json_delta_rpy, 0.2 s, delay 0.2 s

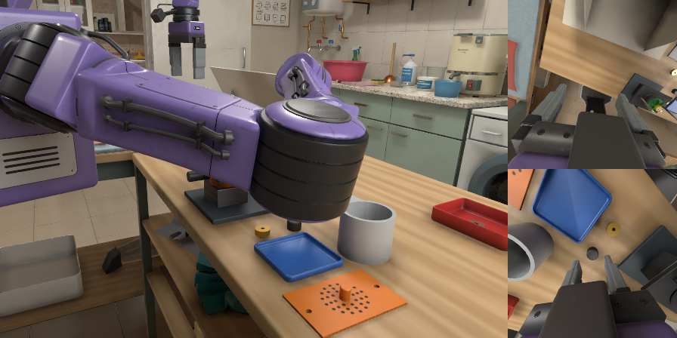R 436 -290 65, 0 0 -100, -55 84 0, 44. L 490 145 259, 0 0 -100, 0 -100 0, 94. Base. Camera -65 -711 328, 65 70 -31, 74 -68 2

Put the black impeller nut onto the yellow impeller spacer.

{"right": {"position": {"x": 0.5, "y": 0.9, "z": -15.3}}}
